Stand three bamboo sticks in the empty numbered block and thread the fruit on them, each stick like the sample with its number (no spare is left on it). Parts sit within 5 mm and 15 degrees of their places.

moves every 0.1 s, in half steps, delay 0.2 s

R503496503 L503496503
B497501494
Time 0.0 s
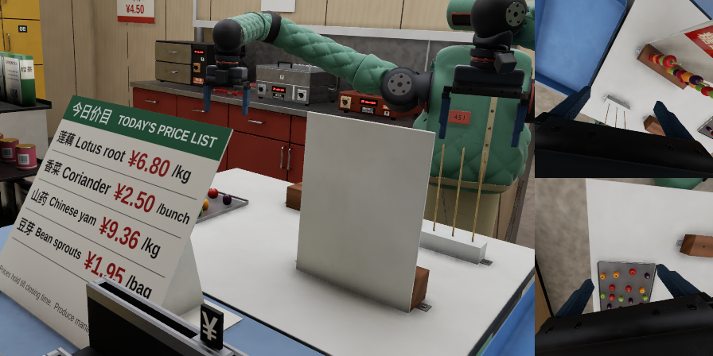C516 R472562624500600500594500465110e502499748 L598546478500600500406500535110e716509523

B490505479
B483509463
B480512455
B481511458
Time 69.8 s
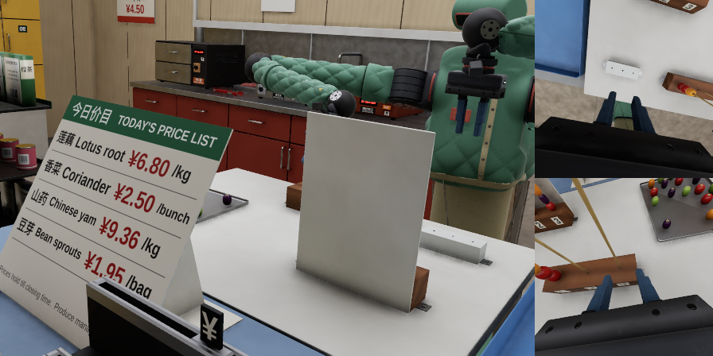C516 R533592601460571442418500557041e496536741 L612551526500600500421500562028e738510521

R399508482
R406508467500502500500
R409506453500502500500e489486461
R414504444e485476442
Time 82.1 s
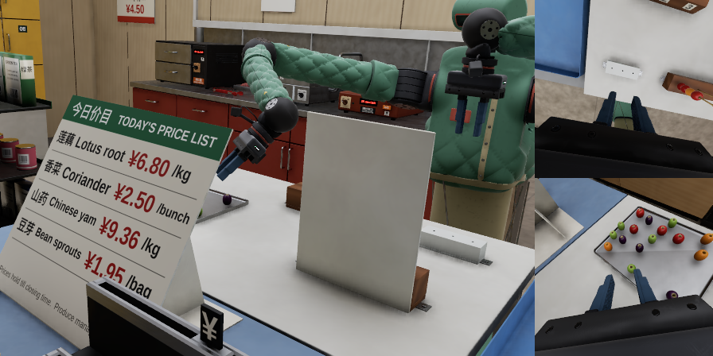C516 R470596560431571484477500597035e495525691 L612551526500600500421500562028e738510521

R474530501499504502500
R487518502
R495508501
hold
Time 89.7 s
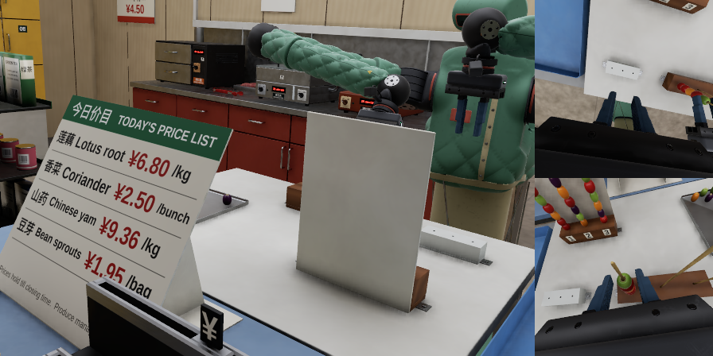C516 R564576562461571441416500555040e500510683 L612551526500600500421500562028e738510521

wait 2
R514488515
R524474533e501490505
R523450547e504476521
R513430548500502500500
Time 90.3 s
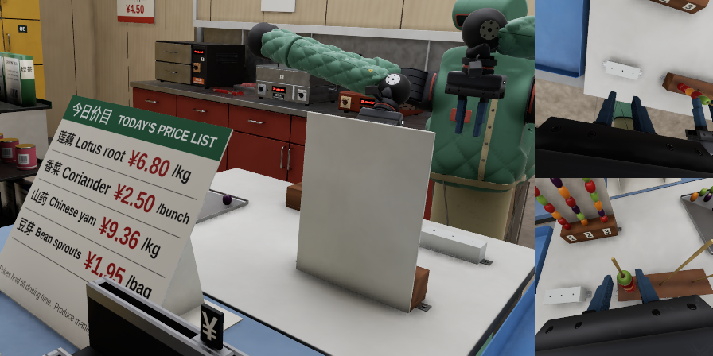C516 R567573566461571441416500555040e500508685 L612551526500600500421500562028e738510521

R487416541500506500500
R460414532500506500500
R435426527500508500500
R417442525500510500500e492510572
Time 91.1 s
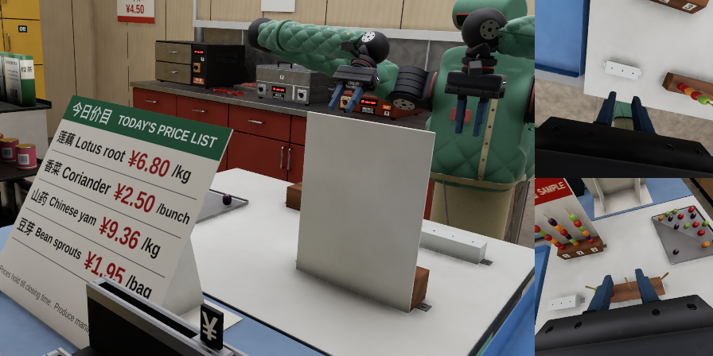C516 R546549579457571445421500562040e498506711 L612551526500600500421500562028e738510521

R403524514499506502500e494542545
R403530514500506500500
R401536513500506500500
R405540515499506502500
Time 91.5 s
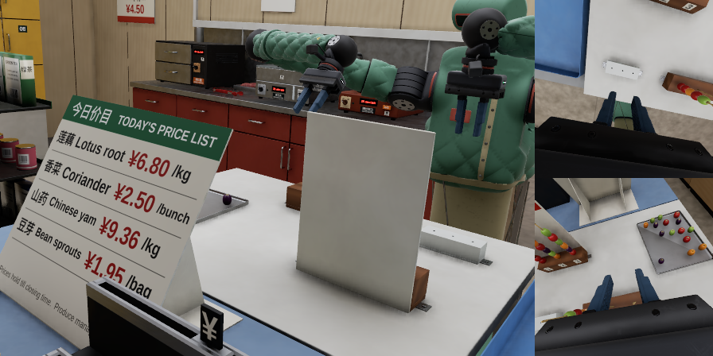C516 R520555583454571447425500566040e496518728 L612551526500600500421500562028e738510521

R407542515499506502500
R409544511e500524523
R409546511500504500500
R411546512500504500500
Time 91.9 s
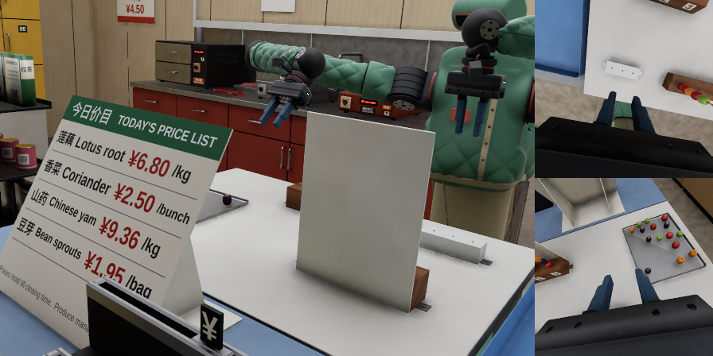C516 R499565585452571449427500569040e496526737 L612551526500600500421500562028e738510521

R413550513501504503500
R413550513501504503500
R413552513500504500500
R411552512500504500500e498510496
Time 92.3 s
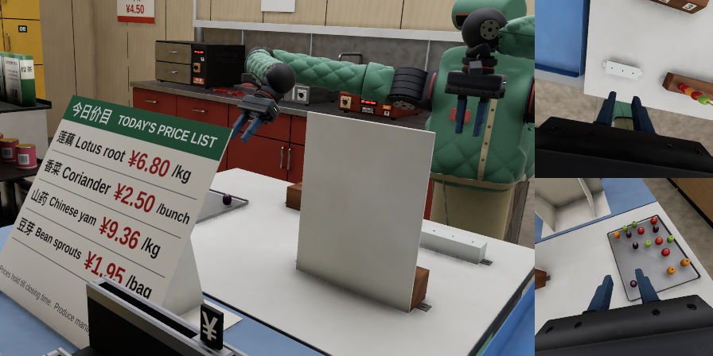C516 R481575588450571450429499571040e496530741 L612551526500600500421500562028e739510521

R414550512499504502500e497506486
R414552512499504502500e496504484
R418554512
R416554513500504500500
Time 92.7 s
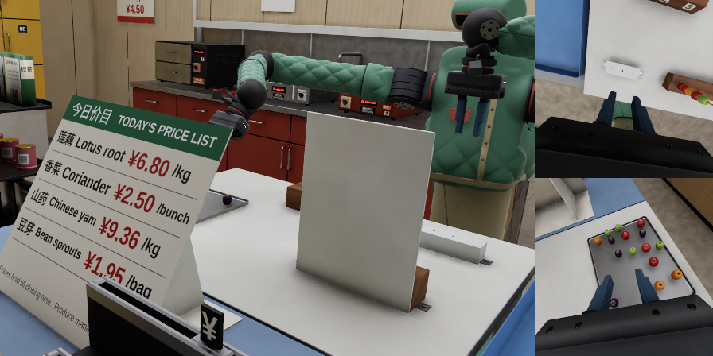C516 R460588590449571452431500573040e496534743 L612551526500600500421500562028e739510521

R423552512
R434546509499502502500
R451534508499502502500
R468524507
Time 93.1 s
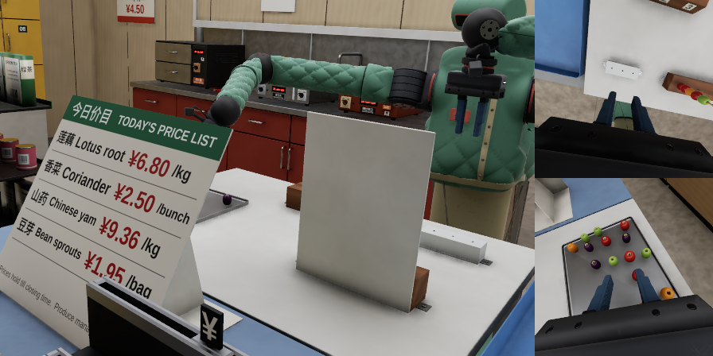C516 R440602592447571453433500574040e496537740 L612551526500600500421500562028e739510521

R484516504
R492506502
R499500502
R502498501
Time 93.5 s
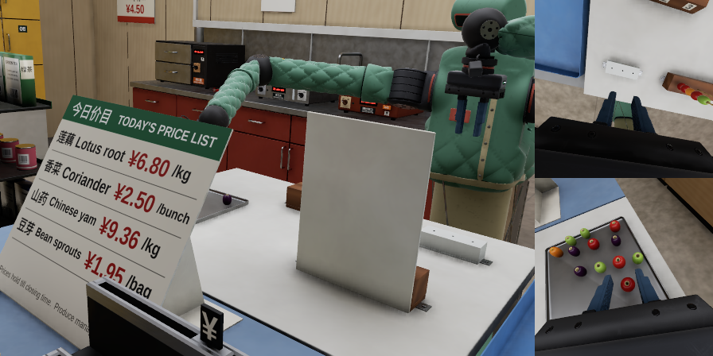C516 R435607593447571453434500575040e495538739 L612551526500600500421500562028e739510521

hold
hold
hold
R503516502
R503534502
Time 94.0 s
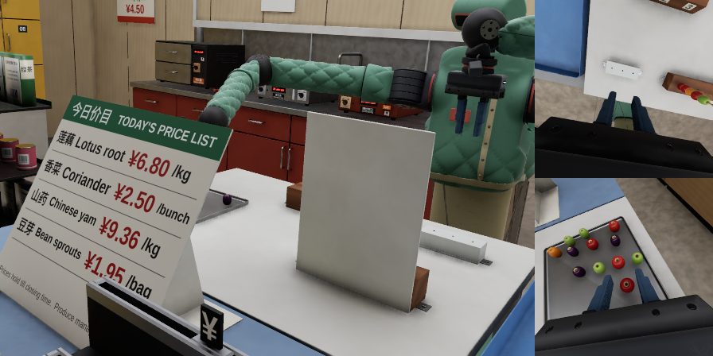C516 R435607593447571453434500575040e495538739 L612551526500600500421500562028e739510521

R502538501e494500471
R503532499
R504520500
R503508502
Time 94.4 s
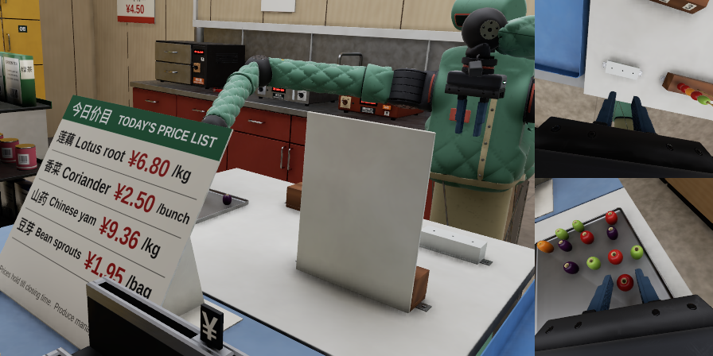C516 R435615593447571453434500575040e495538737 L612551526500600500421500562028e739510521

R503500502
hold
hold
R503494499500500500486
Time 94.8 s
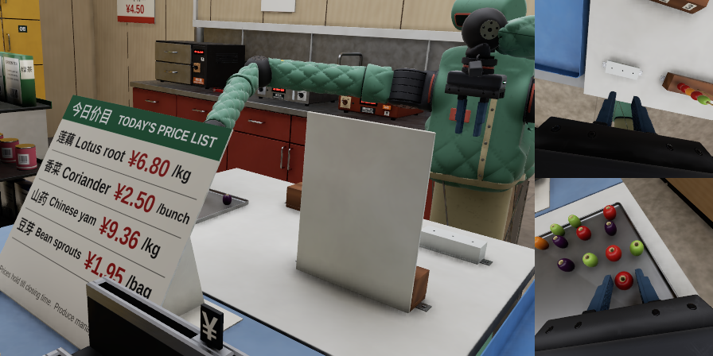C516 R435617593447571453434500575040e495539737 L612551526500600500421500562028e739510521

hold
hold
hold
hold
hold
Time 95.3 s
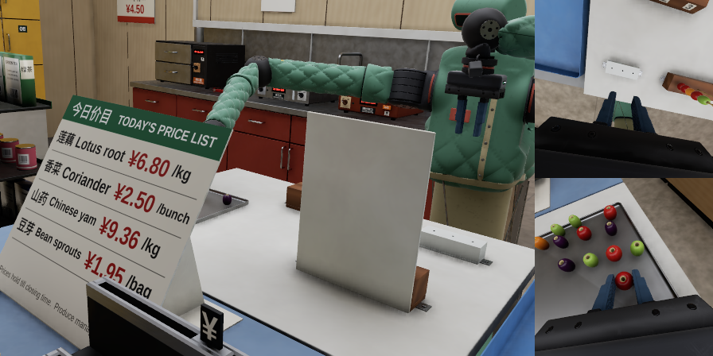C516 R435617593447571453434500575029e495539736 L612551526500600500421500562028e739510521

R502496501500500500496
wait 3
R503474502
R506450501
R524430498
R545418494500496500500
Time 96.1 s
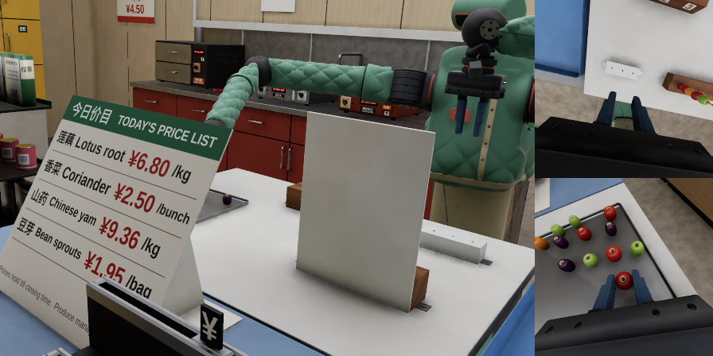C516 R435614593447571453434500575029e495538738 L612551526500600500421500562028e739510521

R567420489500494500500
R583430486500494500500e500482496
R588438485500494500500
R589436483500494500500
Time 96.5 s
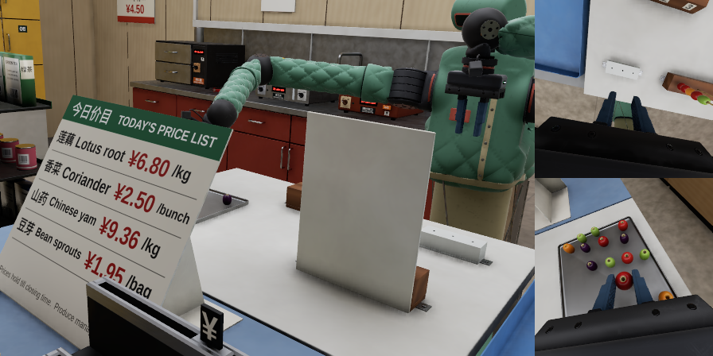C516 R446598591448571451431500573029e496536742 L612551526500600500421500562028e739510521

R589438483500494500500
R591440484500494500500
R592438483500494500500e497478475
R594438484500494500500e497472475
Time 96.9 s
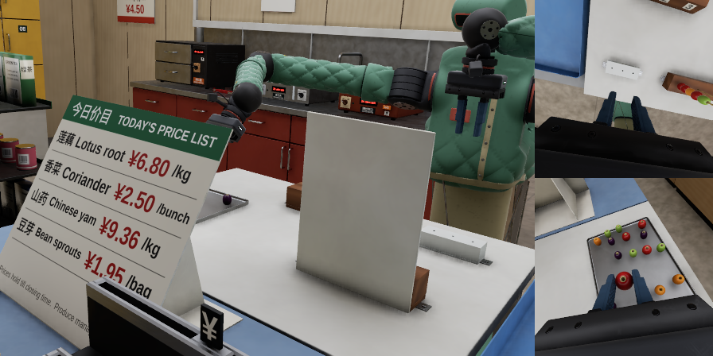C516 R465585588450570449428500570029e496534742 L612551526500600500421500562028e739510521

R591440484500494500500
R594442484501494498500
R594444484501494498500
R593446485500496500500
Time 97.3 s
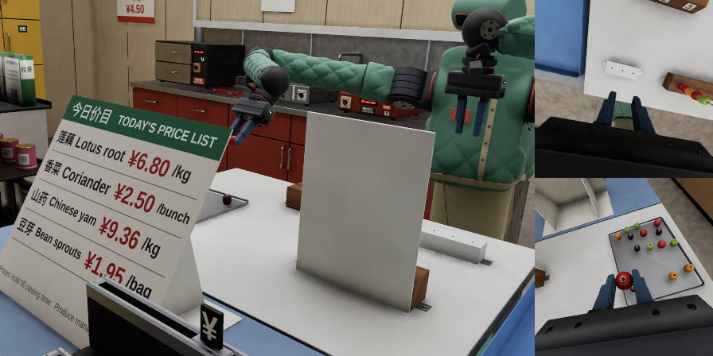C516 R485572584453571447425500567029e496529739 L612551526500600500421500562028e739510521

R595448485500496500500e497464454
R596450483500494500500e499458451
R598452484500494500500e501460444
R601454483500494500500e501460440
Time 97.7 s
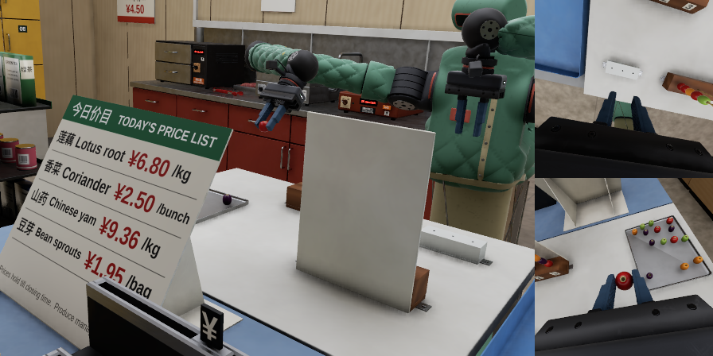C516 R505561581455571445423500564029e496522731 L612551526500600500421500562028e738510521

R599460482e501456440
R604462483500496500500
R605468484500494500500
R605476484500494500500
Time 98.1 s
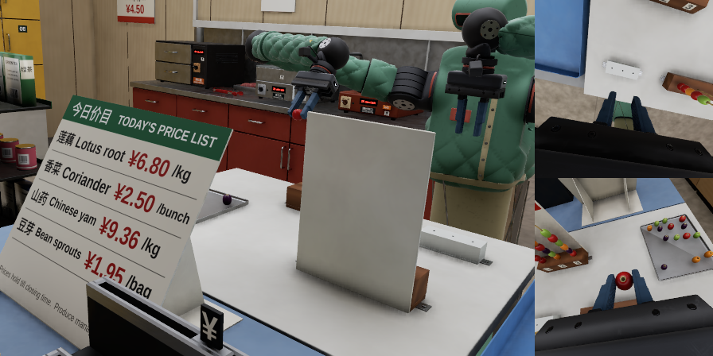C516 R527553577457570444421500561029e497512720 L612551526500600500421500562028e738510521

R605484484500494500500e511458423
R605492484500494500500e513460419
R600502485500494500500e515466420
R586510488501496498500
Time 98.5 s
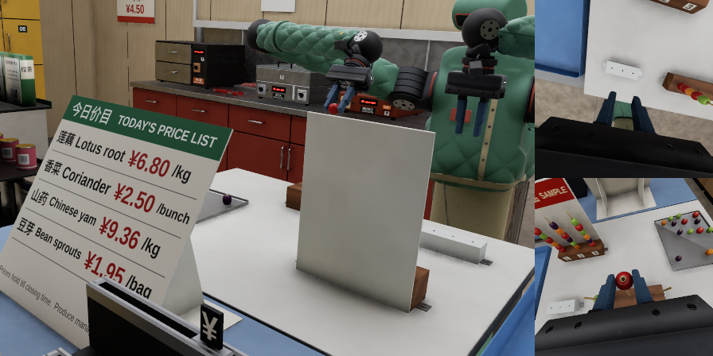C516 R550548573459570442418500558029e499503705 L612551526500600500421500562028e738510521

R568510492501496498500
R548510494
R530506497
R517500499
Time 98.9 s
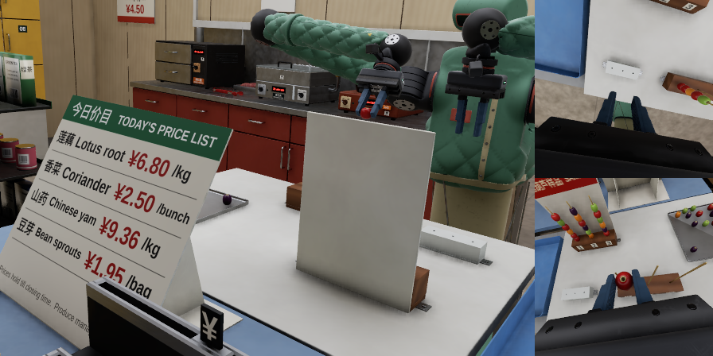C516 R566551570461571441416500555029e502498693 L612551526500600500421500562028e738510521

R509498501
R506496501
hold
hold
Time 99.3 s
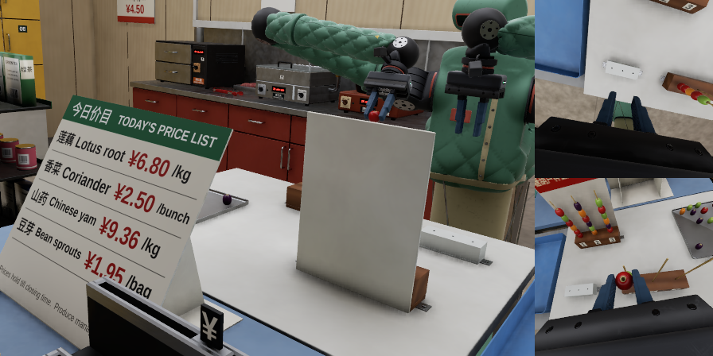C516 R569552570461571441416500555029e502498691 L612551526500600500421500562028e738510521

hold
R492498486
R481498470
R480502467e501506479
R484504472e501504482
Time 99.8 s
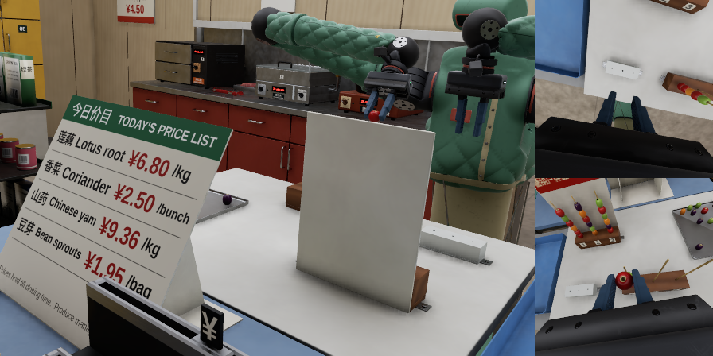C516 R569552569461571441416500555029e502498690 L612551526500600500421500562028e738510521

R491504483
R499508495
R503510499
R503518502
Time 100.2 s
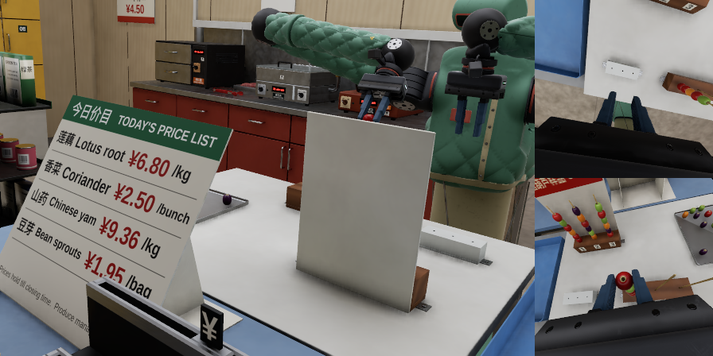C516 R564553562461571441416500555029e502499688 L612551526500600500421500562028e738510521

R503532502
R504546500
R504550500
R503546502
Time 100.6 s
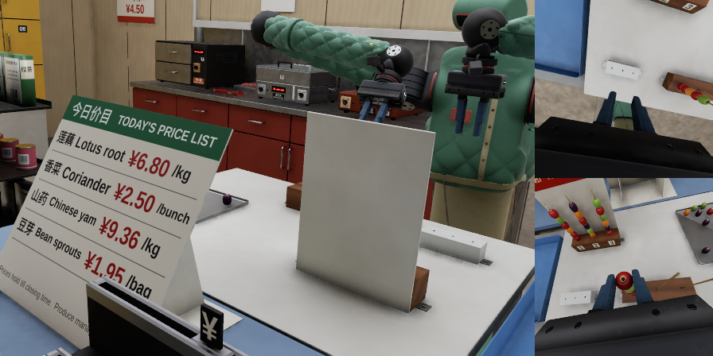C516 R564560562461571441416500555029e501503686 L612551526500600500421500562028e738510521

R503530502
R503512502499500502516e500506488
R503504502
hold
